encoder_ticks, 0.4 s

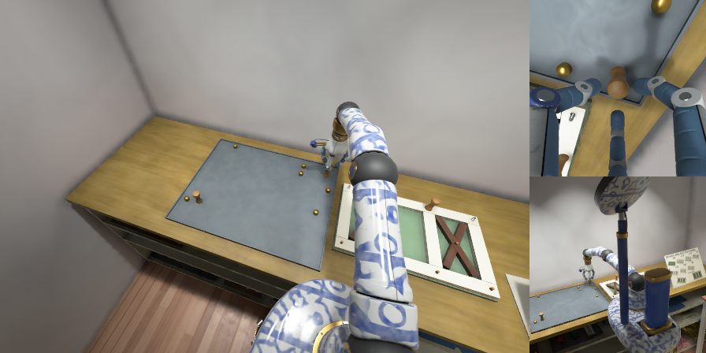R joints -9 69 5 39 -5 72 23, 694 123 82, 0 0 -100, 98 -17 0, 42, tips 0 -29 146, 25 14 146, -25 14 146. Torso joints 574. Base. Camera 12 176 773, 60 21 -78, 33 -94 0
1944,2837,2110,2489,1991,2868,2305,42,0,-29,146,25,14,146,-25,14,146,574,0,0,2048

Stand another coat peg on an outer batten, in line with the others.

1944,2852,2108,2497,1991,2845,2305,19,0,-17,146,14,8,147,-14,9,146,574,0,0,2048
